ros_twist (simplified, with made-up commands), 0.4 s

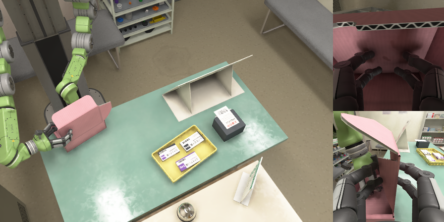R 551 -78 1009, -20 96 -19, 98 20 1, 34, tips 18 -28 147, 18 22 146, -18 20 147, -18 -20 147. L 483 -3 872, 27 3 -96, -13 99 -1, 54, tips 18 35 146, 18 -35 145, -18 -21 144, -18 20 143. Base. Camera 1343 -23 2266, -46 26 -85, 46 89 3

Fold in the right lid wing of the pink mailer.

right_twist: {linear: {x: -0.011, y: -0.007, z: -0.002}, angular: {x: -0.01, y: 0.00, z: -0.22}}
right_gripper: {position: 0.031}
right_thumb: {thumb_x: 0.001, thumb_y: 0.009, thumb_z: -0.003}
right_index: {index_x: 0.000, index_y: -0.013, index_z: -0.003}
right_middle: {middle_x: 0.000, middle_y: -0.012, middle_z: -0.004}
right_ring: {ring_x: 0.000, ring_y: 0.010, ring_z: -0.004}
left_twist: {linear: {x: 0.001, y: -0.001, z: 0.000}, angular: {x: 0.00, y: -0.01, z: -0.21}}
left_gripper: {position: 0.047}
left_thumb: {thumb_x: 0.001, thumb_y: 0.036, thumb_z: 0.010}
left_index: {index_x: 0.000, index_y: -0.050, index_z: 0.013}
left_middle: {middle_x: 0.000, middle_y: -0.055, middle_z: 0.015}
left_ring: {ring_x: 0.000, ring_y: 0.057, ring_z: 0.015}
cmd_vel: {linear: {x: 0.000, y: 0.000}, angular: {z: 0.000}}
